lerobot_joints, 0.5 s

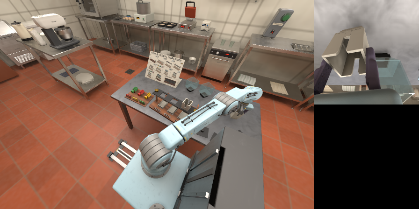R joints 117 75 -7 34 -17 85 -70, -287 -633 112, 0 0 -100, 97 24 0, 57. Torso joints 534. Base. Camera -20 118 778, 34 -55 -76, -85 -52 0
{"j1.pos": 117.0, "j2.pos": 75.3, "j3.pos": -7.0, "j4.pos": 33.6, "j5.pos": -17.0, "j6.pos": 84.7, "j7.pos": -69.6, "grip.pos": 79, "t1.pos": 533.9, "forward.pos": 0.0, "left.pos": 0.0, "turn_left.pos": 0.0}

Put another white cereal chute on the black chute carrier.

{"j1.pos": 117.1, "j2.pos": 75.5, "j3.pos": -7.0, "j4.pos": 33.3, "j5.pos": -17.0, "j6.pos": 84.8, "j7.pos": -69.7, "grip.pos": 66, "t1.pos": 533.9, "forward.pos": 43.5, "left.pos": -0.1, "turn_left.pos": 0.0}
